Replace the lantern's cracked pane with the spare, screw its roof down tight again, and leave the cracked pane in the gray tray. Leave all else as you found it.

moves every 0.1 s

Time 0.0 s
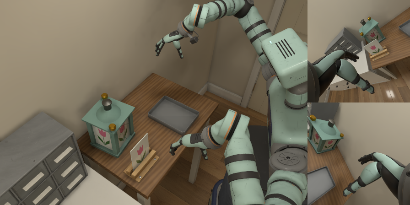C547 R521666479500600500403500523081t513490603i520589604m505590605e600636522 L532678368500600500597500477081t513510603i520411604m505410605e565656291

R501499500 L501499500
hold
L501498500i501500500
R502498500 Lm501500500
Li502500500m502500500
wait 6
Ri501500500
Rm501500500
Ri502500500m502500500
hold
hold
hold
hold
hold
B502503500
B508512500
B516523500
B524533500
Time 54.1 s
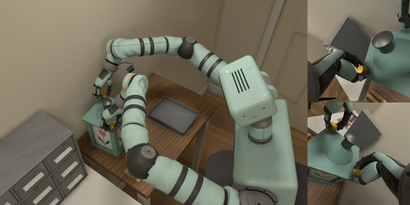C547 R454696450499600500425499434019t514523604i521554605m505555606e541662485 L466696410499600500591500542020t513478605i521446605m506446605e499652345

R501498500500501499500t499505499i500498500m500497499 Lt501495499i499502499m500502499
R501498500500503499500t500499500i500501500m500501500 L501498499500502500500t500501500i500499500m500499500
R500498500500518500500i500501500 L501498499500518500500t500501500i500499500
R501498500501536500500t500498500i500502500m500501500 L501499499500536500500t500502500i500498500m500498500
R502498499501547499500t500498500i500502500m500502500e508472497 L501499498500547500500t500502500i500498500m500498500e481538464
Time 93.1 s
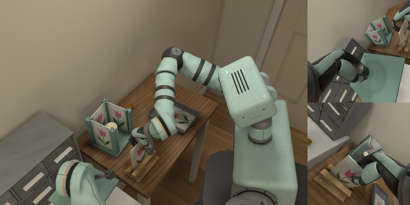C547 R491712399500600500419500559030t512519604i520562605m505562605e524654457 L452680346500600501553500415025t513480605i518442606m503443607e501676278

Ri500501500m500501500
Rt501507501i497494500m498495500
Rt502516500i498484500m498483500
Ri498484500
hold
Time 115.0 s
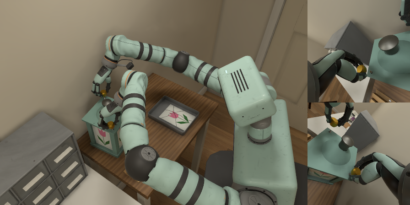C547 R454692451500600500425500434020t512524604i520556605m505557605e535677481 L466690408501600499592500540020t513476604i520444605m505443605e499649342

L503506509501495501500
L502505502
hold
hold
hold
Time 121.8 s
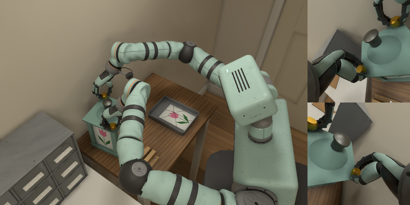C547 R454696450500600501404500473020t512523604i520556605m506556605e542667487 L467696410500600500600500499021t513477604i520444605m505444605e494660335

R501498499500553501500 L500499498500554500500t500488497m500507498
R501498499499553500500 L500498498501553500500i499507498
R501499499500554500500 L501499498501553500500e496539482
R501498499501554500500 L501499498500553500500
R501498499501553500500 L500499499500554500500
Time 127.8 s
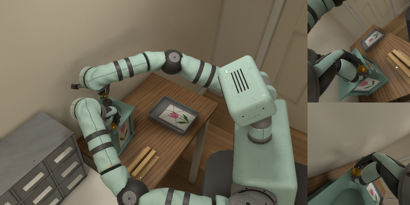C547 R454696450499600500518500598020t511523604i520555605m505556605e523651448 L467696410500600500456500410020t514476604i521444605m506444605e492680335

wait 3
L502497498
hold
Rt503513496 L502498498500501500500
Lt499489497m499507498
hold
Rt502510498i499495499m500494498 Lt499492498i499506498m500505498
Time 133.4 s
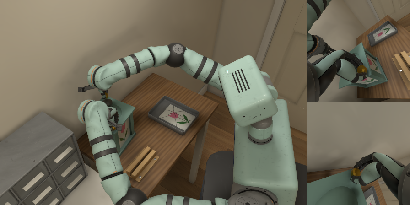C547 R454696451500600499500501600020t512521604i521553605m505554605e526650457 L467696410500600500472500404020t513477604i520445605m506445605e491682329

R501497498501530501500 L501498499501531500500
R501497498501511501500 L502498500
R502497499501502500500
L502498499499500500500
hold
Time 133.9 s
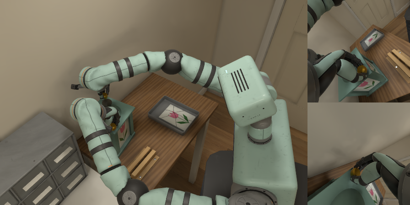C547 R454696450500600500518500598020t513522604i521554605m505554605e523651448 L467696410500600500456500410020t513478604i520445605m506445605e492680335

hold
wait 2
R503497499
R504497499 L502497499
hold
hold
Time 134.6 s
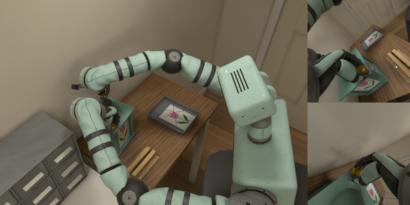C547 R454696450500600500517500598020t513522604i521554605m505554605e523650448 L467696410500600500456500410020t513478604i520445605m506445605e492679335

R502497499500499500500t502511498i498494499m500495499 L502497499500499500500t499491498i500505499m499505498
R502497499500495500500t501504499i499498499m500498499 L502497499500495500500t500497499i500502499m500502499
R502498499500479500500t500499500i500501500m500501500 L502497499500479501500t500501500i500499500m500499500
R502498499500461500500t500498500 L502498499500461501500i499498500e496510475
R502498499500451500500t499498500i500501500m500502500 L502498498500451500500t501502500i499498500m500498500
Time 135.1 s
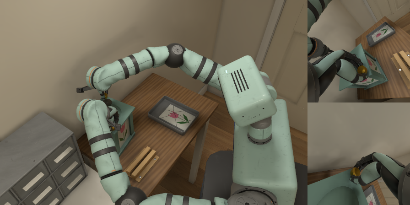C547 R454696450500600501485499599023t514520604i521556606m505555606e527650458 L467695410499600499487499401023t512479604i520444605m506443605e491681328

R502498500500448500500t499497500i500502500m500502500 L501498499501447500500t501502500i500498500m500498500
R501498500499447500500t499495500i500506500m500507500 L501499500501446500500t500505500i500495500m500494500e498487488
R501499499499446500500t499497500i500506499 L501499499501446500500t500504500
R502499500500446500500i499505499 L501499499501446500500i500496500m500496500
R502498501500446500500i499502499 L502497500500447500500t500501500
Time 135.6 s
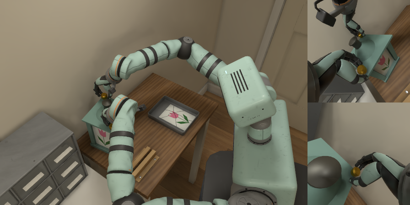C547 R454695450500600501408499538034t513516604i521563605m505562606e539660482 L467696409500600500578500438033t513484604i520438605m506437606e490672323

R501499500499446500500 L502498500500446500500
R501499501499446500500i500499500 L501498500500446500500
R500500500499446499500 L501498500500446500500
R500500499499450499500 L501497499500449500500
R501499498499469500500 L501497498499468501500
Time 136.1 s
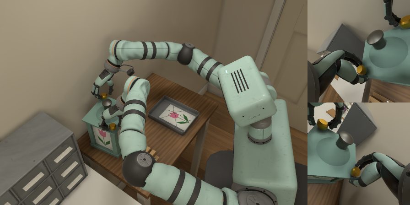C547 R454695451500600501419500442034t513516604i520563605m505562606e539671485 L467696410500600501594500534034t513484604i520438605m506437606e498651342

R501499498500489501500
L502497498500498500500
hold
hold
hold
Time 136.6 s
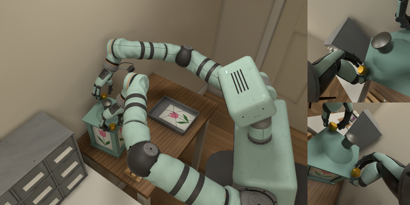C547 R454695450499600500425499434034t513516604i520563605m505562606e539672485 L467695410499600500590501543034t513484604i520438605m506437606e500649345

hold
L501499499
R500499498 L501500499
hold
hold
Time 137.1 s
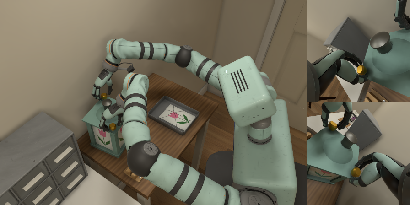C547 R454696450499600500425500434034t513516604i520563605m505562606e538672485 L467696410499600500590501543034t513484604i520438605m506437606e500650346

hold
Rt500505500i500495500m500494499 Lt500494500i500505500m500506499
Rt500511500i500490500m500489499 Lt500489500i500510500m500511499
Rt500502500i500499500m500498499 Lt500497500i500501500m500502499
Rt500505499i500499500m500498499 Lt500493498i500502499m500503499
Rt501508497i499498499m500497498 Lt501489497i499503499m499504498
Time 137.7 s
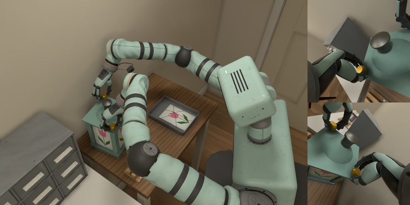C547 R454696450499600500425500434024t513522604i520558605m505558605e538672485 L467696410499600500590501543023t513478604i520442605m506442605e500650346

Rt501511497i499496499m500495498 Lt501488497i499505499
R501498499500513500500t501511497i499494499m500493498 L501498498500513500500t501489497i499505499m500506498
R501498499500534499500 L501498498500535499500i500506499m500507498e481528471
R501498498500548500500 L501498498500548499500
R501498498500553501500 L501499497501552500500t499490497
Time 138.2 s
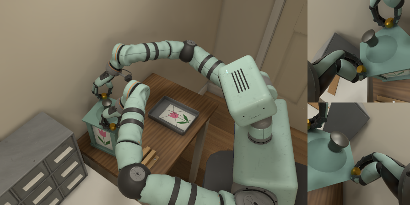C547 R454696450500600501401500483020t513524604i520557605m505556604e542667487 L467696410500600499599499489020t514476604i520444605m505443605e494659335

R501498498499553501500 L501499498501554500500t499489497i499505499
R501498499499553500500 L500498499500554500500
R501498499500554500500 L500498499500553500500
R501498499501554500500 L500498499501554500500
R501498499500553500500e475479457 L500498499501553499500
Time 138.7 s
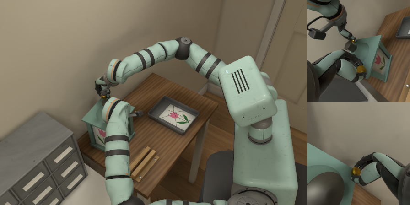C547 R454696450499600500434500575020t513523604i520557605m505556604e535656476 L467696409500600499542499409020t514476604i520444605m505443605e490678322

R501498500500554500500 L501498500501553499500
R502498500501554499500 L502498500501554500500
R502498500501554499500 L501499500500554500500
R501497500500541500500 L502499501500541500500
R502497500500519501500 L503498501501519500500
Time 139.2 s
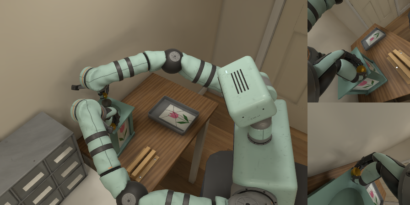C547 R453696450500600500516500599020t512523604i520556605m505556604e523651449 L467696409501600501457501410020t514476604i520444605m505443605e492680333

L503498501500505501500
Lt498491498i499503499m500505499
Rt502513497i500495499m500494499 L502498500t498493498
Lt498491498
Lt498493498i500502499m501504498
hold
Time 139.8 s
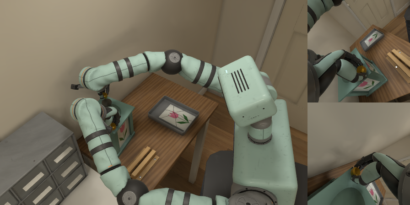C547 R454696450499600500518500598020t512523604i521556605m505556605e523651448 L467696410500600500455500410021t513477604i520444605m505443605e492679334

R503497500 L502497500t499492498
R504497500 Lm500504499
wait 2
Lt500491498i499503500m500505499
hold
Rt502509498i499496499m500495498 Lt500493499i500502500m500504499
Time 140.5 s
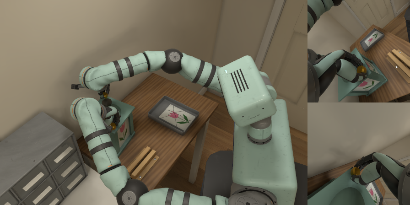C547 R454696450500600500518500598020t513524604i521557605m505556605e523650448 L467696410500600500456500410021t512477604i520444605m506443605e492679334

R502498499500499500500t501503499i500499499m500498499 L501498499500499500500t500498499i500501499m500501499
R502498499500495500500t500499500i500501500m500501500 L501499499500495500500t500501500i500499500m500499500
R502498500500479500500t500499500i500501500m500501500 L501499499500478500500t500501500i500498500m500498500e497509488
R502499500500461500500t500498500i500502500m500502500 L501498499499461500500t500502500i500498500m500498500
R502498499500451500500t499498500i500502500m500502500 L501498499500451500500t500503500i500497500m500498500
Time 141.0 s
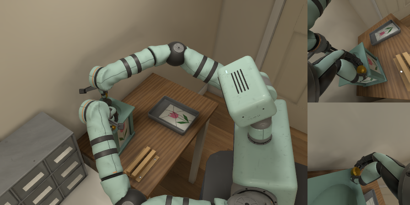C547 R454696450500600500476500597025t513521604i521559605m505558606e527650458 L467696410500600499497499400025t512479604i520442605m506440605e491681328

R502498499500447500500t499495500i500505500m500505500 L501499500500447501500t500504500i500496500m500497500
R501498500500446500500t500495500m500505500 L502499499501447500500e498487489
R501498500499446500500i499502500 L502498500501447500500t500503500
R501499500499446500500m500501500 L501498500500446500500
R501499501499446500500 L501498500500446500500
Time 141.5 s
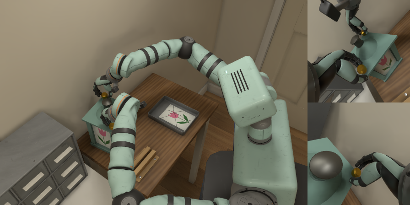C547 R454696450500600501404500528034t513517604i520563605m505563606e539660482 L467696410500600499584499446033t512483604i520438605m506438605e490671323

R502499501499446500500 L502498500500446500500i500499500
R501499501499446500500 L501498499500446500500
R500499500499446500500 L501498499500446500500
R500499499499450500500 L501497499500449501500
R501499498499469500500 L501496499499468501500
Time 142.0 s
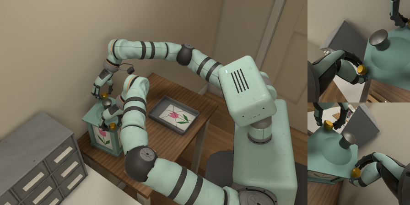C547 R454696451500600500422500437034t513516604i520563605m505563606e539671486 L466696410499600500592500539034t512484604i520438605m506437605e498651343

hold
hold
R501497498500500500500
R501498499 L502499498500500500500
hold
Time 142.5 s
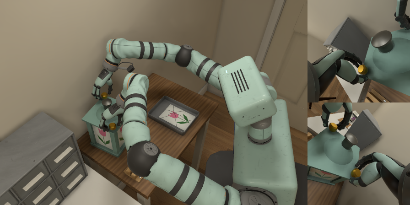C547 R454696450500600500425500434034t513516604i520563605m505563606e538672485 L467696410499600500591501542034t512484604i520438605m506437605e500650345

hold
L501498499
hold
R501498498
R500498498
hold
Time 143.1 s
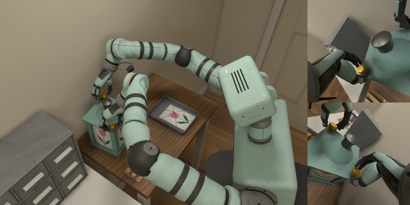C547 R454696450500600500425500434034t513516604i520563605m505563606e538672484 L467695410500600500591501542034t512484604i520438605m506437605e500649346

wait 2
Rt500505501i500494500m500494500 Lt501495500i500505500m500506500
Rt500511501i500489500m500489500 Lt501489500i500510500m500511500
Rt500504500i500498500m500498499 Lt501497500i500501500m500502499
Ri500499500m500498500 Lt501493499i499502500m499503499
Ri500496500m500499500 Lt501489497i499504499m499504498
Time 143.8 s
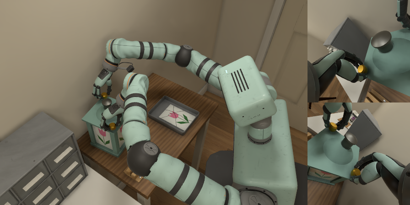C547 R454696450500600500425500434025t513520605i520557605m505558605e538672484 L467695410500600500591501542024t513478604i520441605m506443605e500650346

Rt500509498i500495499m500495499 Lt501488497i499506499m500505498
Rt501514497i499493498m500493498 Lt501488496i499507498m500506498
Rt501518496i499494498m500492497
R501498498500512500500t501515497i499495499m500494498 L501499499500512500500t501488497
R501498498501534500500 L501499499500534499500e482526471
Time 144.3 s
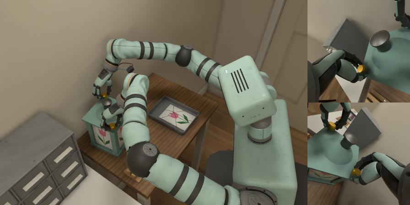C547 R454696451500600500420500440020t512522605i520554605m506555605e539671485 L467696410500600499594501535020t513476604i520443605m505444605e499651344

R501498498501549500500 L501499498501549499500
R501499498500553501500t502515496i499494498m499492497 L501499498501553500500
R501499498499553501500 L501499498501553500500
R501498499499553501500t503515496 L501499499500554500500
R501498499500554500500 L501499499500554500500
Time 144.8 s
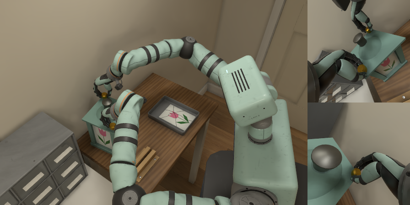C547 R454696450500600499406500533020t512523605i520554605m505556606e539660483 L467696410500600499581499442020t514476604i520442605m505444605e490670324

R502498498501554500500 L501498499501554500500
R502499498501554500500 L501498499501554500500e500529502
R502498499501553500500 L501499499501553500500
R502498499501553499500 L501499500500553500500t499489497
R502499499500554499500 L502498500500554500500
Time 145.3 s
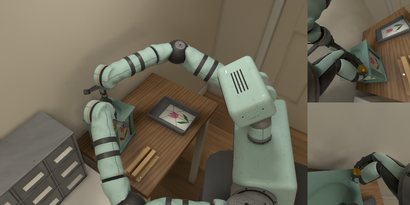C547 R454696451499600500480500598020t513523605i520554605m505556605e527650460 L466696410500600499492499400020t514476604i520442605m505444605e490681327

R502498498500541500500 L502498499501541500500
R502497498501519500500 L502498499501519500500
hold
R503498498
hold
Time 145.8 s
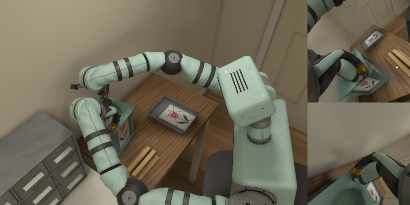C547 R453696450500600500518500598020t512523605i520555605m505556606e522651448 L467696410500600500456500410020t513476604i520442605m505444605e492679335

hold
Rt502513496m500492497
Rt503514496i499493498
L502498498
Rt502514496
Rt501512496m500493497
